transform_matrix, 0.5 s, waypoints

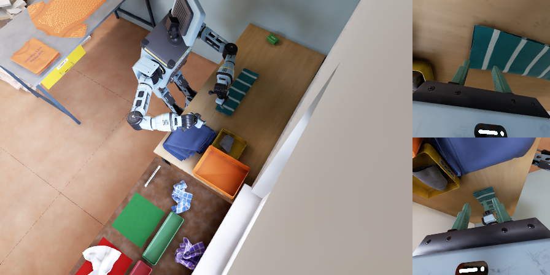R 469 -293 225, 8 56 -82, -99 14 0, 50. L 505 -44 102, 13 10 -99, -2 99 10, 51. Base. Camera 942 -899 1725, -23 32 -92, 85 53 -3
right matrix: -0.114 -0.990 0.077 0.469 -0.814 0.138 0.564 -0.293 -0.569 0.002 -0.822 0.225; gripper: 0.050
left matrix: -0.992 -0.017 0.129 0.505 -0.003 0.995 0.104 -0.044 -0.130 0.103 -0.986 0.102; gripper: 0.051
base: 0.000 0.000 0.000

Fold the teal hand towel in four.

right matrix: -0.115 -0.990 0.077 0.469 -0.814 0.138 0.564 -0.294 -0.569 0.002 -0.822 0.225
left matrix: -0.995 -0.001 0.100 0.509 0.010 0.994 0.105 -0.052 -0.100 0.106 -0.989 0.019
